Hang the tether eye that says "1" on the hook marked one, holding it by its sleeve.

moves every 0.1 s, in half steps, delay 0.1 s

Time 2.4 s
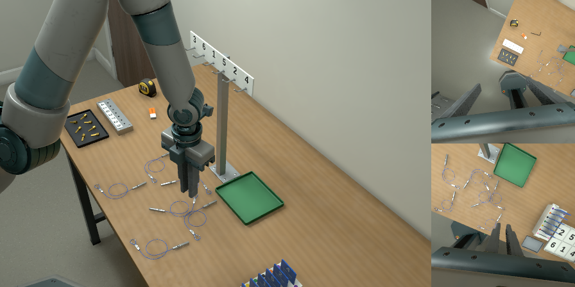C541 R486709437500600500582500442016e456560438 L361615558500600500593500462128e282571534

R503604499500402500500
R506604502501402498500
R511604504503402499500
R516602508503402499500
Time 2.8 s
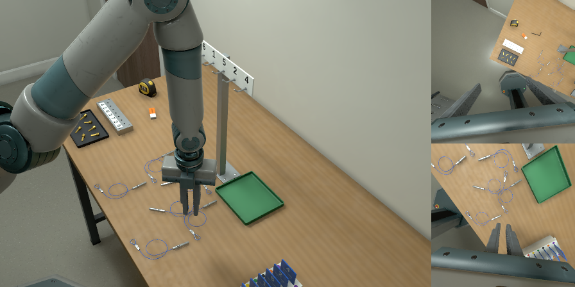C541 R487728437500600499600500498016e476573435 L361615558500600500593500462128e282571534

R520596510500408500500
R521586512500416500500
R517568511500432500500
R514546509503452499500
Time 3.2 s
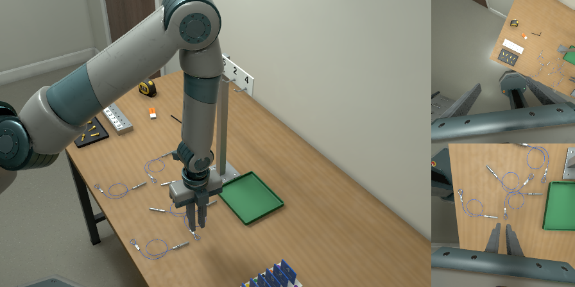C541 R491744439500600499586500550016e489590441 L361615558500600500593500462128e282571534

R507526505503472499500
hold
R498502499500496500500
hold
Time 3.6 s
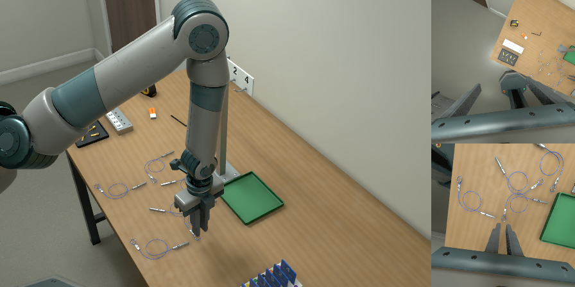C541 R493749440500600500577500564016e493597443 L361615558500600500593500462128e282571534

hold
hold
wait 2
R497494497 L493498495
hold
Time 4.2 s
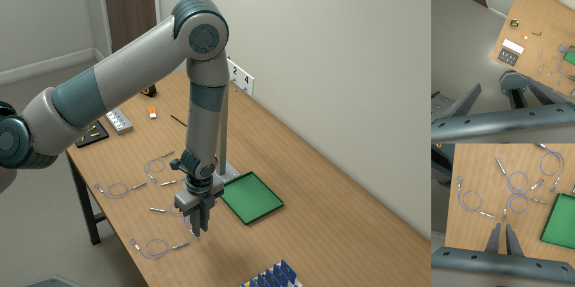C541 R493749440500600500576500564016e493597443 L361615558500600500593500462128e282571534

hold
hold
R496498499 L496498499
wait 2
R493504508
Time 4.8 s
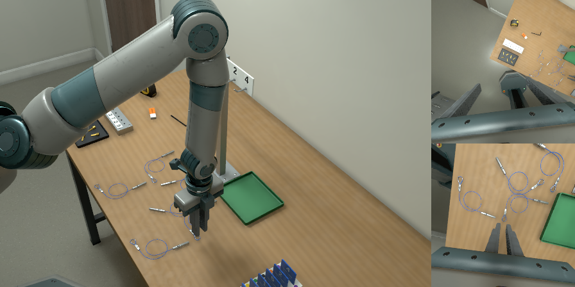C541 R493749440500600500577500564016e493597443 L361615558500600500593500462128e282571534

R485512516
R477522528
R474526535501500498500e493532576
R477526532e483536602
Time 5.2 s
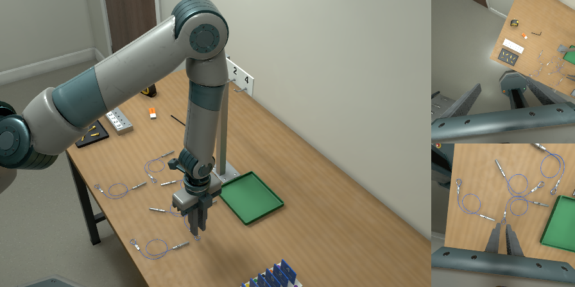C541 R491750442500600500577500564016e493599447 L361615557500600500593500462128e282571534

R480522525e473538612
R483522517e472540603
R485524511e478542581
R492526505e487544563
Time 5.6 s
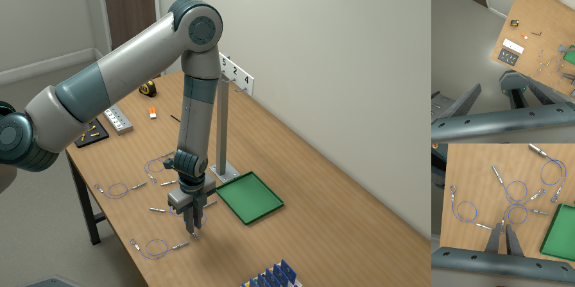C541 R488756447501600500576499565016e489605465 L361615558500600500593500462128e282571534

R496522500e491538546
R498516499e494528534
R496510499500500500500e494520521
Re496510511
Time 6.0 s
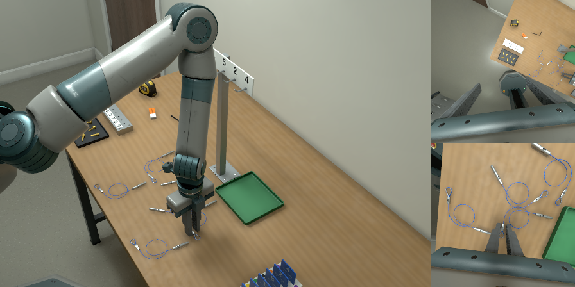C541 R487760448500600500577500564016e487612474 L361615557500600500593500462128e282570534

hold
hold
hold
R498498499500500500484
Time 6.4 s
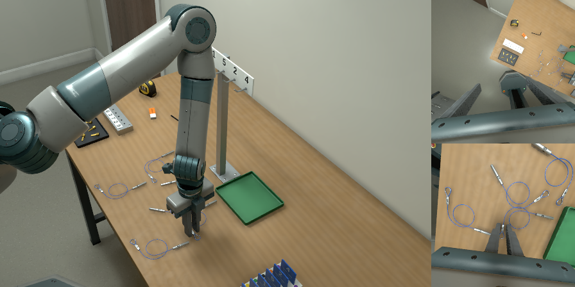C541 R487760448501600500577499564016e486613476 L361615557500600500593500462128e282571534

hold
hold
hold
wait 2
R494486498499508502500
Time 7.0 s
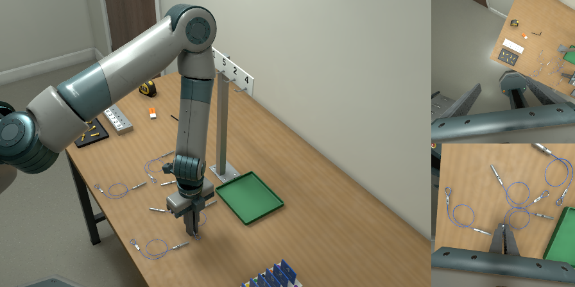C541 R487760448500600500577500564006e486613475 L361615558500600500593500462128e282571534

R488476498499520504500
R475468499495542507500e499458470
R464470499492562510500e490466488
R458476503492572510500e478480517
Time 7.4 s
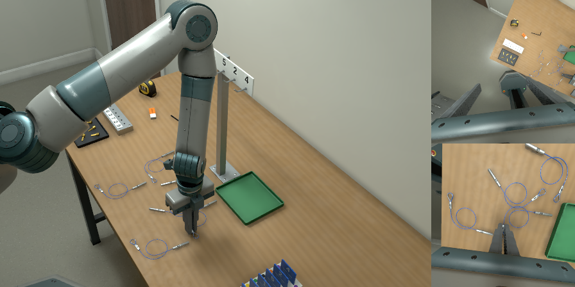C541 R485758448498600499583502556006e486608472 L361615558500600500593500462128e282571534

R459484508490574509500e474494535
R459490512490572509500e470502546
R458494516489574507500e461510558
R457496518489576507500e457514563
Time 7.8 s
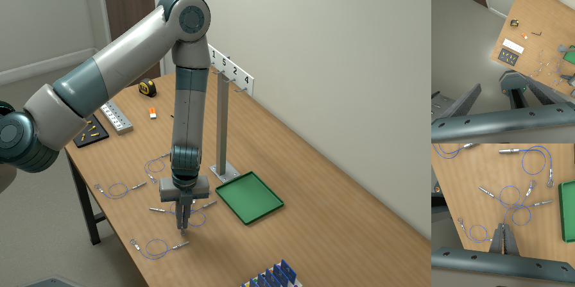C541 R479754449492600496598509516006e482606477 L361615558500600500593500462128e282570534

R457498522488580504500e451518567
R457498529486588503500e445520573
R458498538486594503500e437522575
R459498546485600501500e425522579
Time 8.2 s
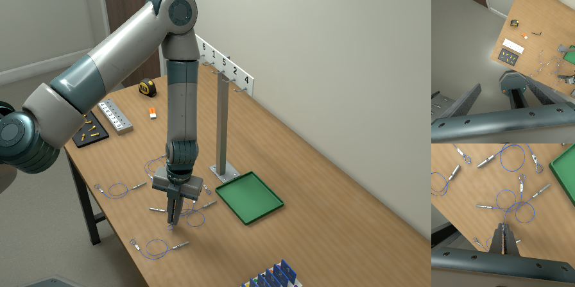C541 R472754453487599494594511469006e473609488 L361615558500600500593500462128e282571534

R463498552486604497500e420520575
R469498559487606495500e417518571
R478498564490606492500e421516562
R486500565490608492500e426514553
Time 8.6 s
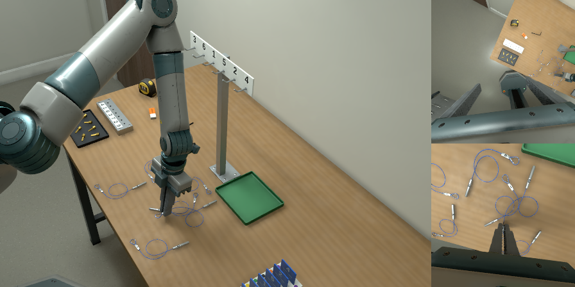C541 R466754462484599494559505420006e460612501 L360615558500600500593500462128e282571534

R494502566493608491500e428514548
R505506566495606490500e438516541
R510512564500602489500e446522535
R516518555501590492500e462528528
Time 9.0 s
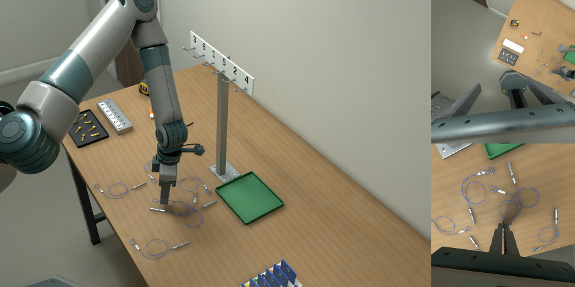C541 R464755474487599499500499400006e448615510 L360615558500600500593500462128e282570534

R516524542502574494500e474534524
R515522529501554496500e482530519
R510518519501536496500e489526513
R505510508
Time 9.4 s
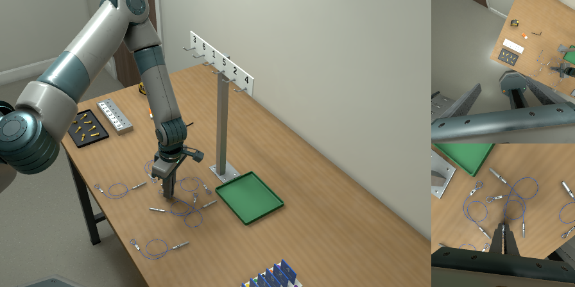C541 R466758481491600504458499409006e442620514 L360615558500600500593500462128e282570534

hold
hold
hold
hold
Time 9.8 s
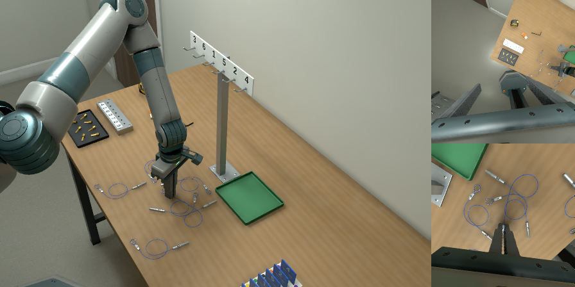C541 R468760483493600505448501415006e442622515 L360615558500600500593500462128e282570534

hold
R501500498
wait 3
R499498497500502500510
R499498497500502500508
hold
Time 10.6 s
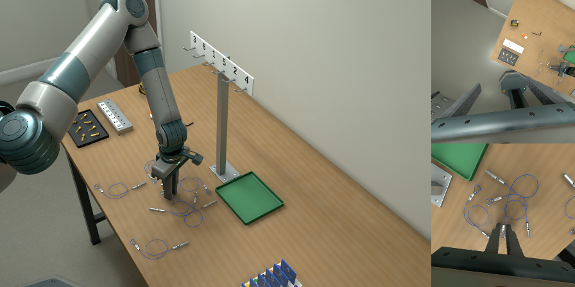C541 R468760483493600505447500415016e442622515 L360615558500600500593500462128e282570534

hold
hold
R501490498e490498503
R501480498500496500500e478496507
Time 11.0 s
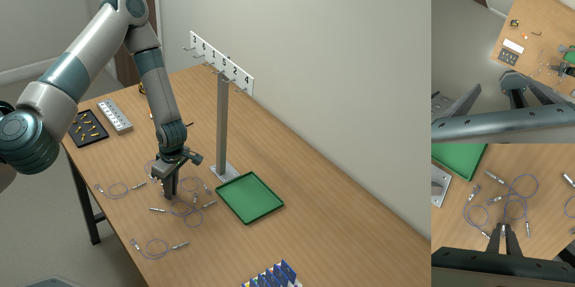C541 R468760483493600505447500415014e442622515 L360615558500600500593500462128e282570534

R503466497502488501500e468492511
R506456496502472501500e469486508
R515456493504446500500e465504513
R525460490507420498500e468514516
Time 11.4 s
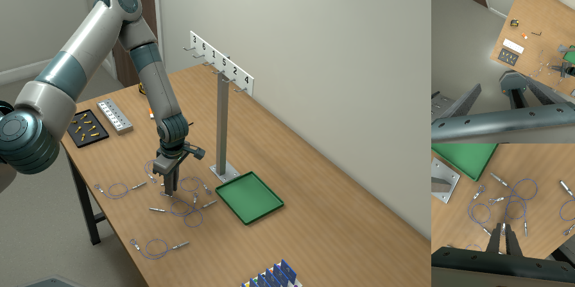C541 R469754483492600505456501410014e438620516 L360615558500600500593500462128e282570534

R535470487508396497500e482522513
R539478487508382495500e498518506
R542488486509374493500
R542494486508370490500
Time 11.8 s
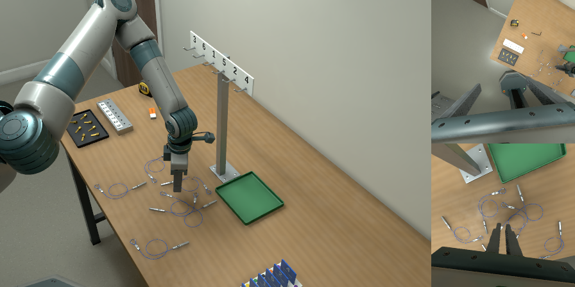C541 R475749481491600504516506401014e434622518 L360615558500600500593500462128e282570534

R542498486505368487500
R542500486503368486500
R542500486501372487500
R539500487500382489500e500528506
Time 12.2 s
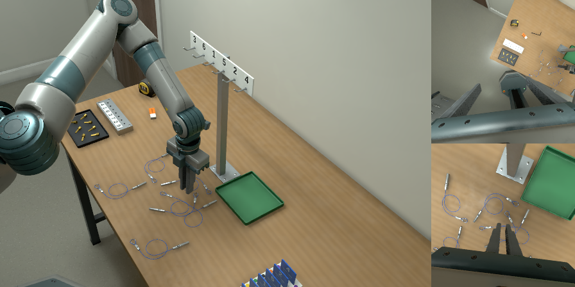C541 R482749479496600502581505442014e434627519 L360615558500600500593500462128e282571534

R531498491499406491500
R521498491498436493500
R511498493499464497500
R503498497
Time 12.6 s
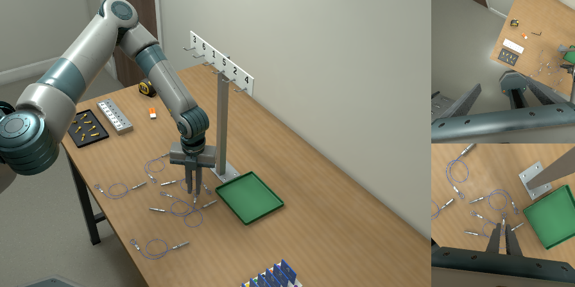C541 R487749478500600500599500488014e434631520 L360615558500600500593500462128e282571534

hold
hold
R499500497
R499510497
R501524498
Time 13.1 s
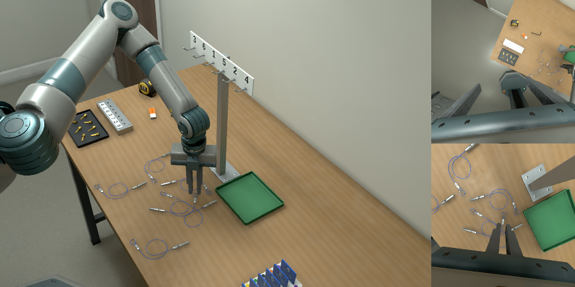C541 R488749478500600500600500495014e434631520 L360615558500600500593500462128e282571534

R501538498
R501546498501498498500
R501544498
R501536496
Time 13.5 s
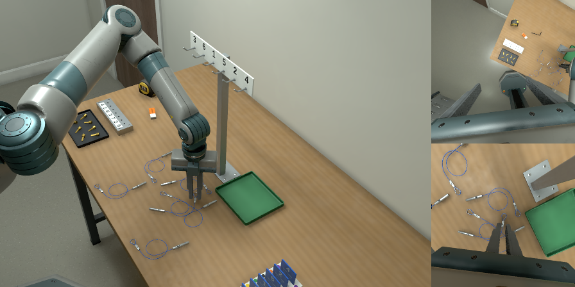C541 R488756478500600500600500495014e435636520 L360615558500600500593500462128e282571534

R501524498
R499516497500500500500
hold
hold
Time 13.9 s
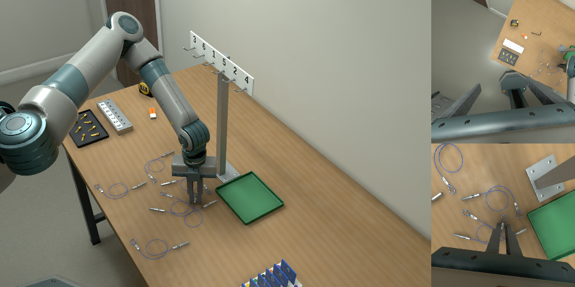C541 R488760477500600500600500495014e436641521 L360615558500600500593500462128e282571534

hold
R499500497500500500486
hold
hold
hold
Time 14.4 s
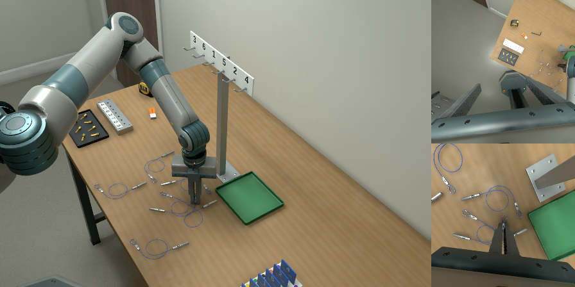C541 R488760477500600500600500495006e436641521 L360615558500600500593500462128e282571534

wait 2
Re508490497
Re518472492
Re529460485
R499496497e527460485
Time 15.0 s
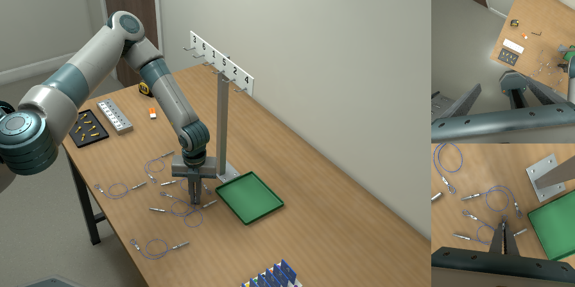C541 R488760477500600500600500495006e438640520 L360615558500600500593500462128e282570534

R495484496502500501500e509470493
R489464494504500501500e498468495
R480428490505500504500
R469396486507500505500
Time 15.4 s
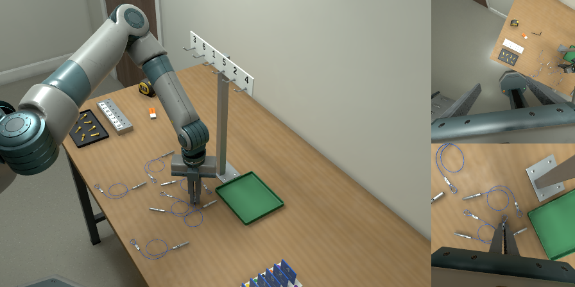C541 R487758477500600501600500495006e440633518 L361615558500600500593500462128e282570534

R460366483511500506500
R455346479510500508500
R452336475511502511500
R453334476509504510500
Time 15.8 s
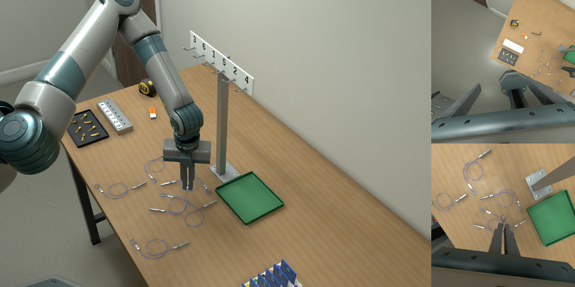C541 R482738475498600506600503496000e437615514 L360615558500600500593500462128e282570534

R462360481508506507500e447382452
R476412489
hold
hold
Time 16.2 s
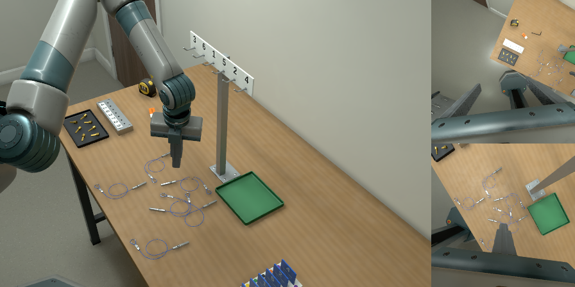C541 R475714472494599511600507493000e428594506 L360615557500600500593500462128e282570534

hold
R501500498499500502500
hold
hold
